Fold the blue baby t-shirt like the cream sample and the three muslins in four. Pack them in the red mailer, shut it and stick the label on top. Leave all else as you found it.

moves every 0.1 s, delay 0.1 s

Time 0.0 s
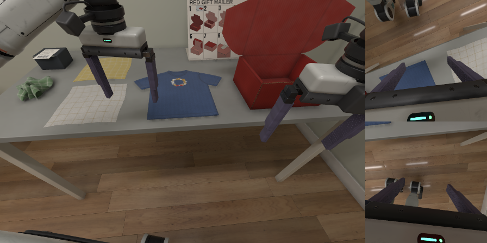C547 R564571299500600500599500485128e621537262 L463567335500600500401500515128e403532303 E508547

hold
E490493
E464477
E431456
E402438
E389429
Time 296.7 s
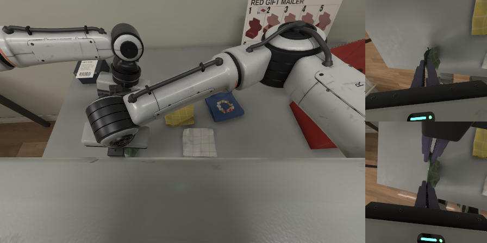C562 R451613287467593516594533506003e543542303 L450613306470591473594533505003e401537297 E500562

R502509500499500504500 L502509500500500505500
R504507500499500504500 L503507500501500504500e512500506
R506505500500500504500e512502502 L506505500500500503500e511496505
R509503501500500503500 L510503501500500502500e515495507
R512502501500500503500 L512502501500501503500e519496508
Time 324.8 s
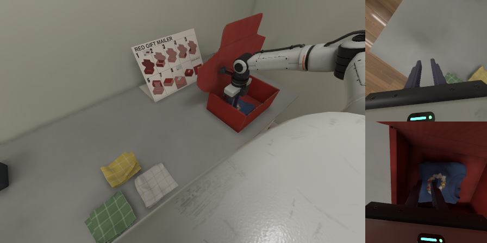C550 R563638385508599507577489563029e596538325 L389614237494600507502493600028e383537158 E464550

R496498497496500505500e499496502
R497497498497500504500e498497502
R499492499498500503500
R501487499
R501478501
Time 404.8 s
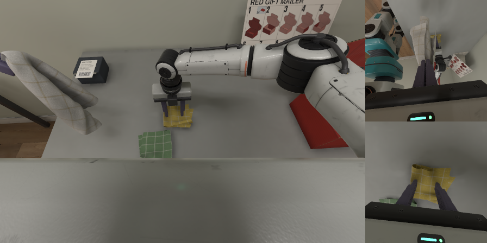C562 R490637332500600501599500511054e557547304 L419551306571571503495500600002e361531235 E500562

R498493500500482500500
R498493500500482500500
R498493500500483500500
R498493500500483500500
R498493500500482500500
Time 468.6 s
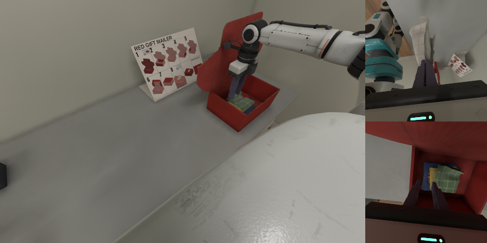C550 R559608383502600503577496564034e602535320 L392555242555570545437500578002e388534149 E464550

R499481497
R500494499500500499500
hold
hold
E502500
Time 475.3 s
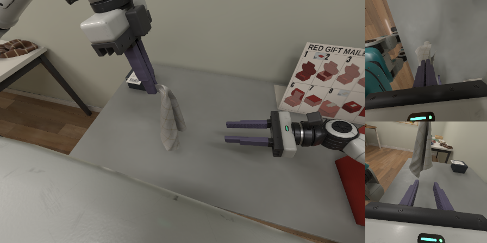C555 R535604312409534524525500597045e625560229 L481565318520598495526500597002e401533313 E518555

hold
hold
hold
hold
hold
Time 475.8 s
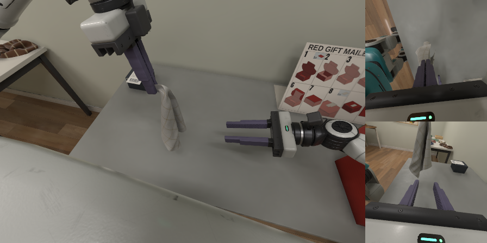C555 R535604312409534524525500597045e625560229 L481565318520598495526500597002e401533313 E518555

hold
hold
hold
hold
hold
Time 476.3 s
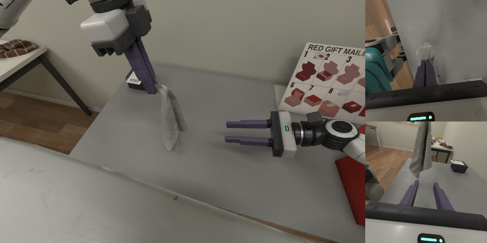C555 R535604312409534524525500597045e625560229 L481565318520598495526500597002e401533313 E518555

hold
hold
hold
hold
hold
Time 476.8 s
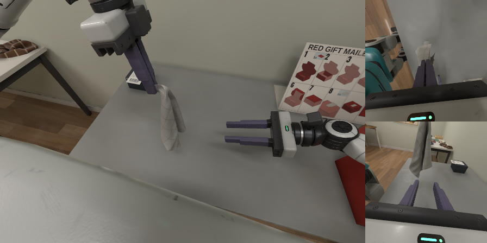C555 R535604312409534524525500597045e625560229 L481565318520598495526500597002e401533313 E518555

hold
hold
hold
hold
hold
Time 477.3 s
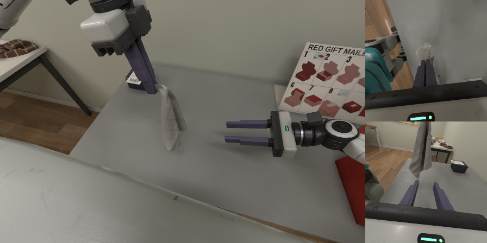C555 R535604312409534524525500597045e625560229 L481565318520598495526500597002e401533313 E518555

hold
hold
hold
hold
hold
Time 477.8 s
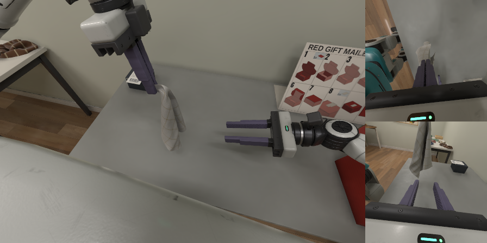C555 R535604312409534524525500597045e625560229 L481565318520598495526500597002e401533313 E518555

hold
hold
hold
hold
hold
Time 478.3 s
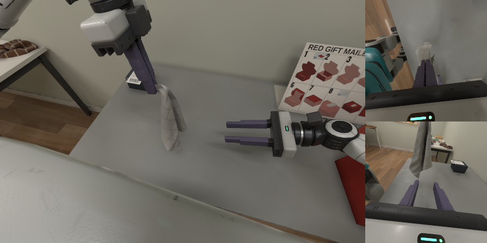C555 R535604312409534524525500597045e625560229 L481565318520598495526500597002e401533313 E518555

hold
hold
R497500500 L500500501500507500500e499496499
R494500500500499501500 L500501503500514500500e501492500
R493500499 L501501504500517500500
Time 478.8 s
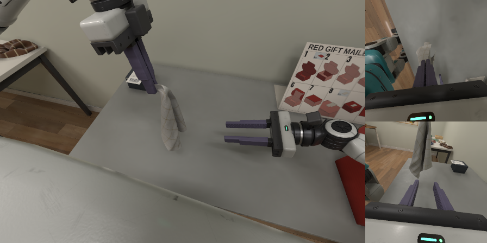C555 R534603312409534524525500597045e625559230 L481565319520598493533500594002e401532313 E518555

R493500499500499501500 L501500503500518500500
R493500499500498501500e497508502 L501500502500517500500e504496502
R493499500e496509501 L501500502501517500500e503492500
R493499499500499501500 L501501503501517500500
R492499499501499501503 L501501503500517500500e504495502
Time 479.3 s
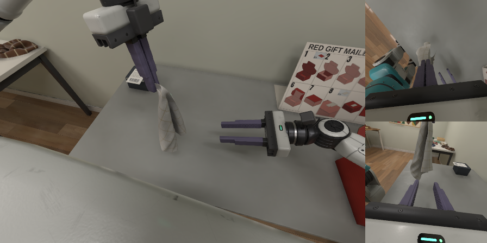C555 R529603311408532521522500597045e623563231 L482565321516598487564500577002e404530314 E518555

R493500500501499501500 L500501503500517500500
R493499499500499501500 L501500503500517500500e504495502
R493499499500499501500 L501500502500517500500e506490502
R492500499500499501503 L501500503500517500500e504489501
R493500499500499501495 L500500503500517500500
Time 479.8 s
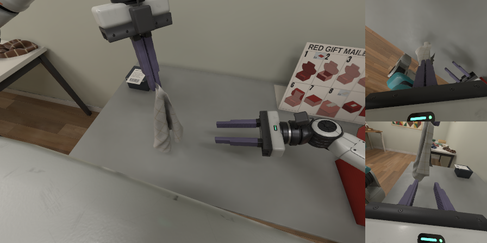C555 R526603311407530520521500598048e622564232 L482565322511598483584500555002e406527315 E518555

R493500499500499501500 L501500503500517500500e506493502
R493500500500499501500 L501501503501517500500e505490501
R493500500500499501500 L501500502501517500500e506489501
R493499499500498500500 L501500502500518500500e507489501
R493499499 L501500503500518500500
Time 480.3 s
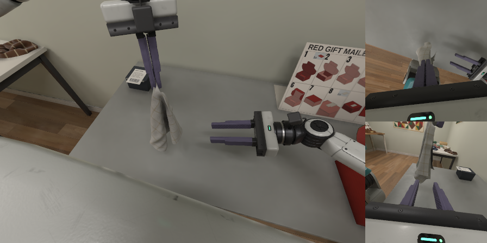C555 R522603311406529517518500598043e620566235 L482565323504598480598500522002e410520316 E518555

R493499499500499501500 L500500503500518500500e508494502
R493500499 L500501503500518500500e507491501
R493500500501499501503 L501500503500517500500e506489500
R492500499 L501500503500517500500e507488500
R493499499500499501500 L501500503500518500500
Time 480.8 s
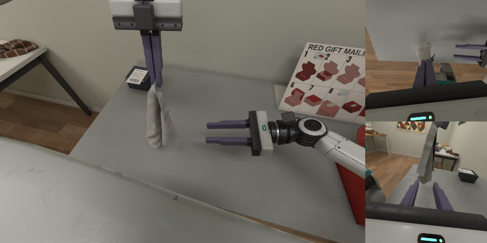C555 R518603310405527516516499599043e619567236 L483566325498598479600500492002e414517317 E518555

R493499499500498501500 L501500503500518499500e506493500
R493500500500499501495 L501501502500518500500e506490499
R493500500500499501500 L501500502501518500500
R493499499 L501500503501517500500e507493500
R493499499500499501505 L500500503500517500500e506490499
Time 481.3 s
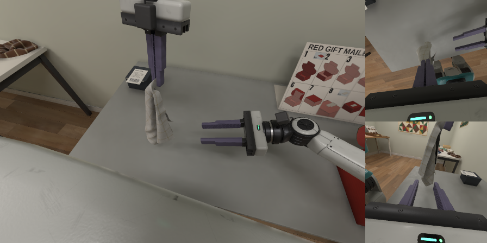C555 R514602310404526514514500599046e617568238 L483566326491598482591500459002e418513317 E518555

R493500499 L500500503500518500500
R493500500500499501500 L501500503500518500500
R493500500500498501500 L501501503500518500500
R494500500 L501501503500516500500e505500501
R496500499 L500500501500510500500
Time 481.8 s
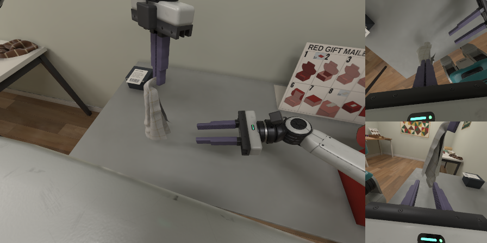C555 R510602310404524511512500599041e615570240 L483566328486598485572500431002e421511317 E518555

R498499499501500500503
hold
R500500500500500500496
hold
hold
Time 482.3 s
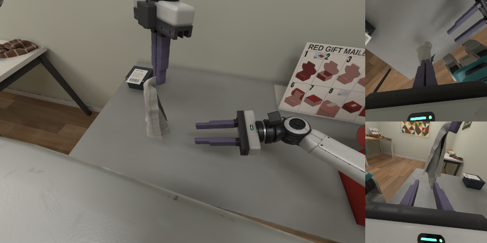C555 R509602309404524511512500599042e615570240 L483566328485598486568500427002e422511317 E518555

hold
hold
hold
hold
hold
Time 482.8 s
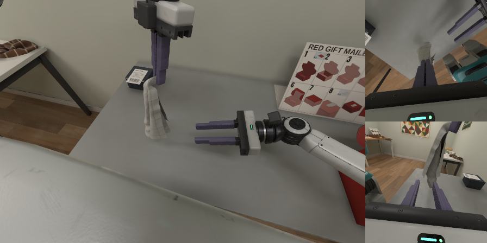C555 R509602309404524511512500599040e615570240 L483566328485598486569500427002e422511318 E518555

hold
hold
hold
hold
hold
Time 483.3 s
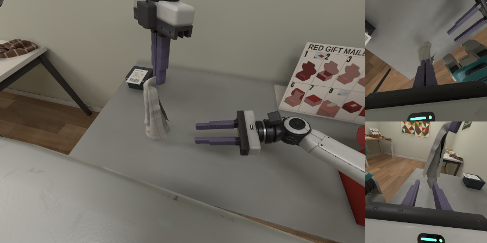C555 R509602309404524511512500599040e615570240 L483566328485598486569500427002e422511318 E518555

hold
hold
hold
hold
hold
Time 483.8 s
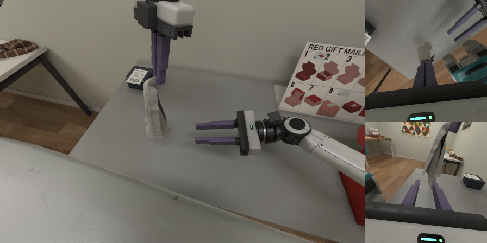C555 R509602309404524511511500599040e615570240 L483566328485598486569500427002e422511318 E518555

hold
hold
hold
hold
hold
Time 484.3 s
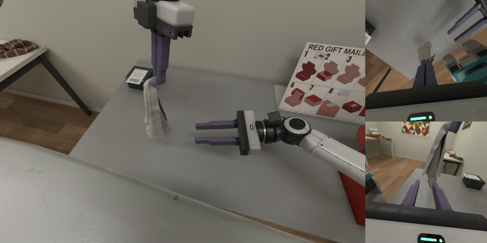C555 R509602309404524511512500599040e615570240 L483566328485598486569500427002e422511318 E518555

hold
hold
hold
hold
hold
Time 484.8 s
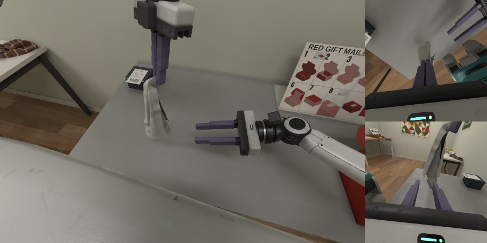C555 R509602309404524511512500599040e615570240 L483566328485598486569500427002e422511318 E518555

hold
R488502499500500500503
R476503498500500500497e492503510
R471504498e491503512
R473503498500500500494
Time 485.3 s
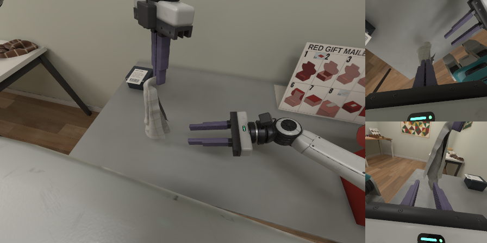C555 R501603309404524511511500599039e612571244 L483566328485598486569500427002e422511318 E518555

R475503498
R477503499
R479503500
R481504500
R483504501
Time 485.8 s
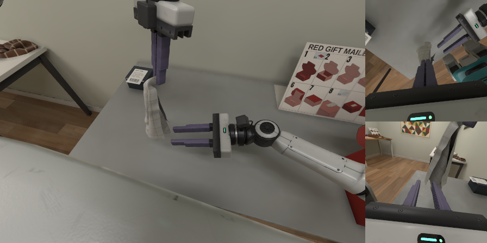C555 R490605309404524511511500599035e608574248 L483566328485598486569500427002e422511317 E518555

R485503501500500500503
R486503501e493500509
R486503502
R487503502
R489503501500500500496
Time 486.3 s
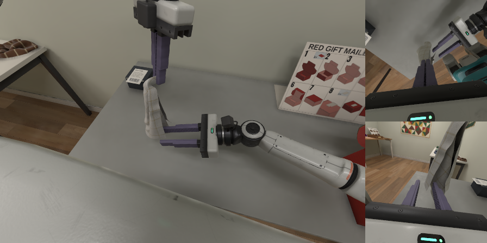C555 R481606309403524511511500599038e602575254 L483566328485598486569500427002e422510317 E518555

R490503501
R492503502
R495502501500501500506
hold
hold
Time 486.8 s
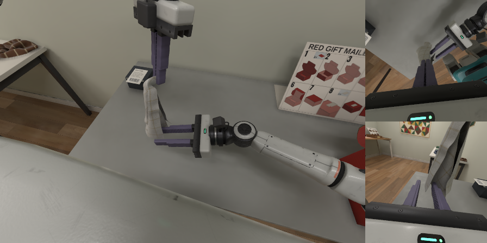C555 R477607310403524511512500599034e599577255 L483566328485598486569500427002e422510317 E518555

R500500500500500499488
hold
hold
hold
R500500500500500500489
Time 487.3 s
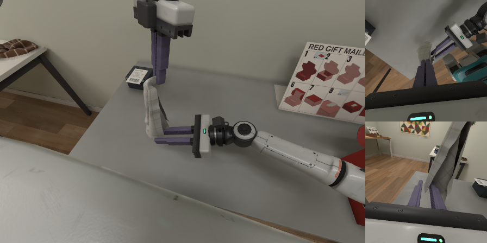C555 R477607310404524512512500599022e599576255 L483566328485598486569500427002e422510317 E518555

hold
R500500500500500500489
hold
hold
hold
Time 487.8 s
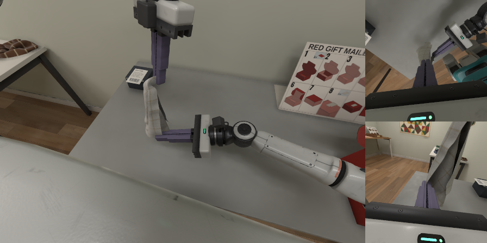C555 R477607310404524512512500599002e599576255 L483566328485598486569500427002e422510317 E518555

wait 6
R508498496501501498500 L499501498500493500500
R515495492501502496500 L497502495500486500500
R517494490500502495500 L496503494500483500500e490499497
R517494490500502494500 L497503494500483500500e490498497
R516494490501502494500 L497502493499483500500e490499497
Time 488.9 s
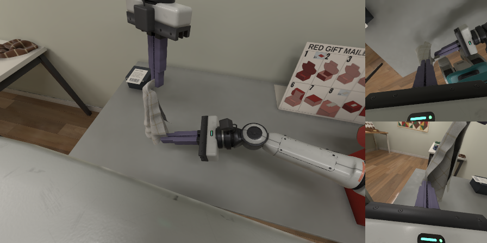C555 R483606306406530515515498599002e606571254 L482567326488598483582500442002e419511317 E518555

R516494490501502495500 L497503493499483500500
R515494491501502495500 L496503494500483500500
R515493492501502494500e513468501 L496503493500483500500
R515493492500502494500e511465502 L497503493500483500500
R514494492500502494500e509464502 L497504493500483500500
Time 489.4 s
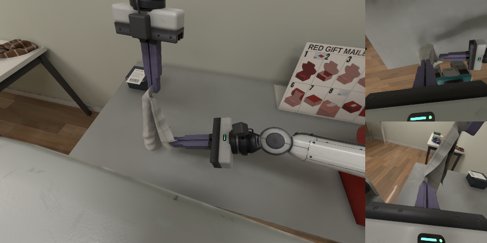C555 R492602301410540520519494598002e614555253 L480569322494598480596500471002e413511315 E518555

R513494493501502495500e506465502 L497504493500483500500
R512493493501502494500e504464502 L496504493500483500500
R512492494498501493500e500462504 L497503493499483500500
R512492494496500493500e497461504 L497503492499483500500
R511493494495499493500e496463503 L497504493500483500500
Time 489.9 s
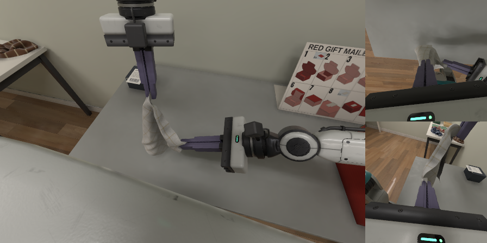C555 R499599298416550522522493597002e618535254 L479571318501598479600500504002e407512312 E518555

R511493494495500492500e497465500 L496505492500483500500
R511492494495500492500e497468498 L496504492500483500500
R511492494495500492500e495470498 L497504492500483500500
R510492494495500493500e495473497 L497505493499484501500
R510492494495500493500e495476496 L497505492499485502500
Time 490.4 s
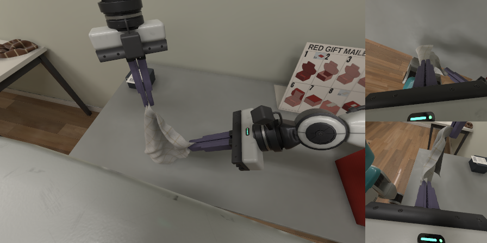C555 R505594294424563517521499598002e616517253 L477573314507598480594500535002e400513309 E518555

R510492495495500492500 L497505492499485503500
R510492495496500492500 L497505492499484503500
R510492495495500493500 L496505491498484503500
R510491495495500493500 L496505491498485503500
R509491496495500492500 L497506491498485503500e495498496
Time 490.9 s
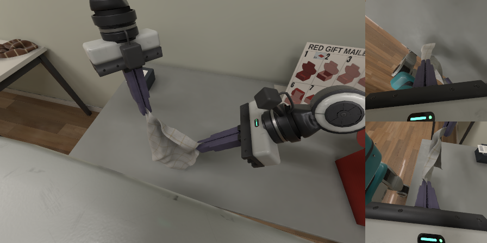C555 R511590291434574511522505598002e613505251 L475576310508598480579506561002e397513307 E518555

R508491496495499492500 L497506491498484503500e496497496
R508491496495500493500 L497506491499484503500
R509491496495500493500 L497507491499485503500
R508491496495500492500 L497507490498485503500
R507490497495500492500 L496507490498484503500
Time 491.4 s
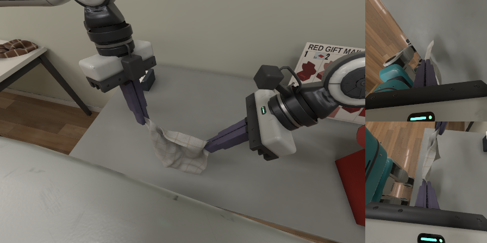C555 R516585289445583503522511597002e610498249 L473580305508598480558512581002e394513305 E518555

R507490497495500493500e495494500 L496507490498484503500
R507490497495500493500e496496501 L497507491499485502500
R507490497495500493500e493493502 L497507491499485503500
R505491498496500493500e491491503 L496506491498485503500
R503495499497500495500 L498504494499491502500
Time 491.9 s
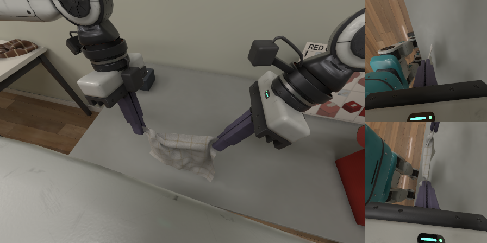C555 R519579288457590496524516596002e606493249 L471583299509598480531516594002e391514303 E518555

R501498499
hold
L499500500500500500500
L499500500
hold
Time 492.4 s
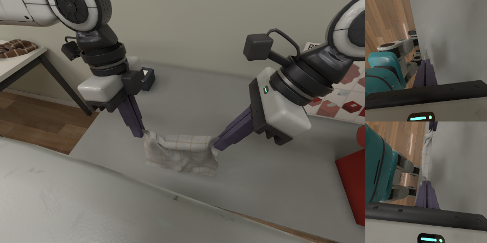C555 R520579287460591494525517595002e604491250 L471584298509598480526517595002e390515302 E518555

hold
hold
hold
hold
hold
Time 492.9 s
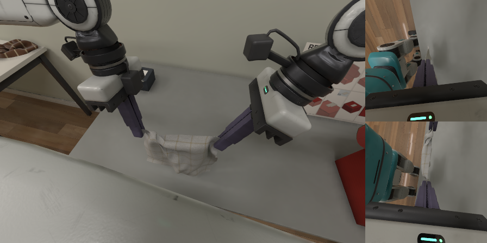C555 R520579287460591494525517595002e604491250 L471584298509598480526517595002e390515302 E518555

hold
hold
hold
hold
hold
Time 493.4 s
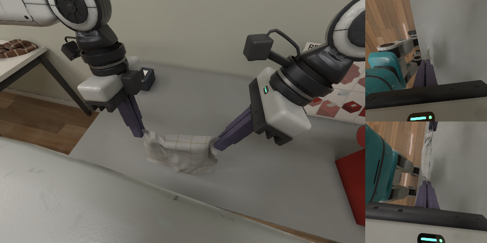C555 R520579287460591494525517595002e604491250 L471584298509598480526517595002e390515302 E518555

hold
hold
hold
hold
hold
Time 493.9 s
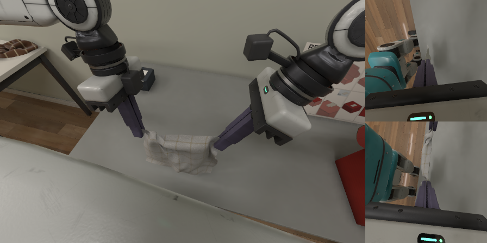C555 R520579287460591494525517595002e604491250 L471584298509598480526517595002e390515302 E518555

hold
hold
hold
hold
R501505495 L497508496
R501510489 L495516492
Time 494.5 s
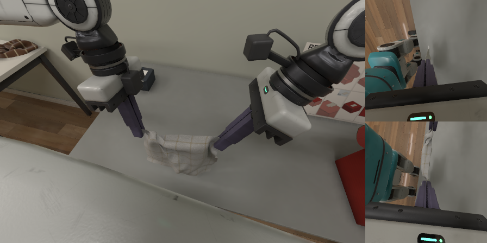C555 R520579287460591494525517595002e604491250 L471584298509598480526517595002e390515302 E518555

R501512488 L495518491
R502511490 L495517493
R503511493 L495517496
R503511495 L495517497e498503499
R503511495 L496516498
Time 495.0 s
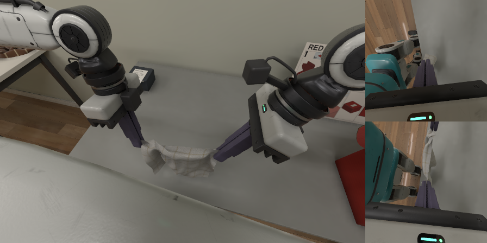C555 R520585282459591494525517595002e606493250 L469594294510597480526517595002e388519301 E518555

R503511496e499500501 L496515499
R503511498 L496514500
R503511499 L497514500
R503510501 L498513502
R504510504 L499512505
